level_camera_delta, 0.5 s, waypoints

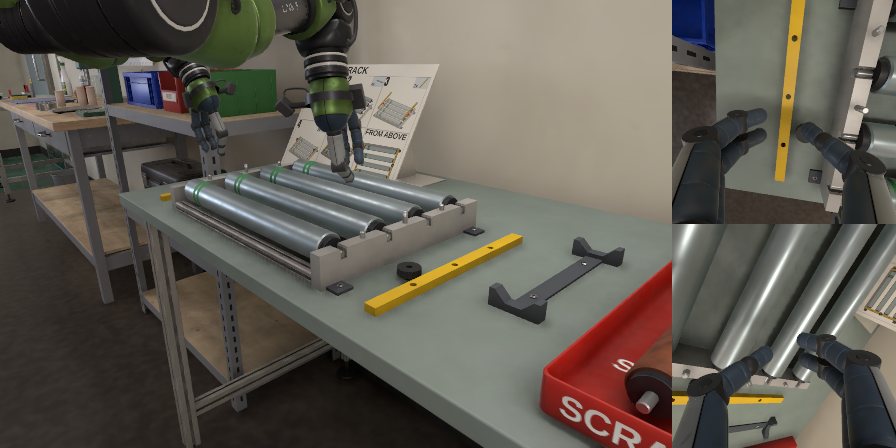R 17 164 725, 21 89 40, 15 -44 89, 25, tips 0 -20 144, 12 21 146, -12 22 146. L -282 191 1078, 7 98 19, 65 10 -75, 34, tips 0 26 145, 12 -26 146, -12 -25 146. Base. Camera 1111, -1 34 94, 100 3 0

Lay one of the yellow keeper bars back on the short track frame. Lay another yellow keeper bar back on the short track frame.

R592521416460435497510t500494502i500504501m500504501 L514510515483500507501i500501500m500500500 B500500500
